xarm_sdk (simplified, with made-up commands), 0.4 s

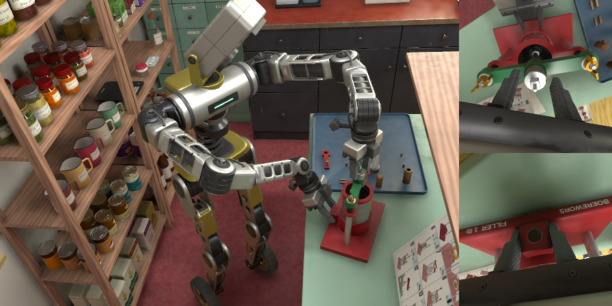R 484 120 919, 51 26 -82, -45 89 0, 39. L 544 151 1135, 0 0 -100, -6 100 0, 45. Base. Camera 1108 -613 2031, -65 39 -65, 60 79 -11
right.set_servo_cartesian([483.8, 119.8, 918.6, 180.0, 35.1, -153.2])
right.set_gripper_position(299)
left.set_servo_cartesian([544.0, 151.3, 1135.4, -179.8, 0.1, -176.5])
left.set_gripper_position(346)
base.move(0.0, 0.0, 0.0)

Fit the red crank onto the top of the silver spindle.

right.set_servo_cartesian([483.9, 119.8, 918.6, 179.9, 35.1, -153.2])
right.set_gripper_position(209)
left.set_servo_cartesian([504.2, 175.8, 1171.0, -179.9, 0.1, -159.1])
